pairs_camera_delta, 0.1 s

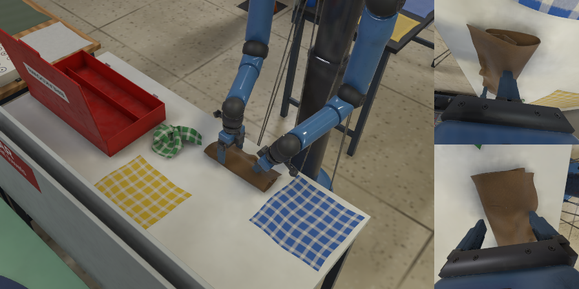R 50 29 1726, -2 69 72, 67 -53 52, 93. L 144 86 1657, -38 37 85, -67 52 -53, 0. Base. Camera 1305, 3 -69 -72

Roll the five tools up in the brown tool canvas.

R: position x=-2 y=+12 z=+13 rotation rx=-0.1 ry=-0.1 rz=+0.0 | L: position x=+0 y=+0 z=+0 rotation rx=-0.1 ry=+0.0 rz=+0.0 grip=+1 | base forward=+0 left=+0 turn_left=+0.0
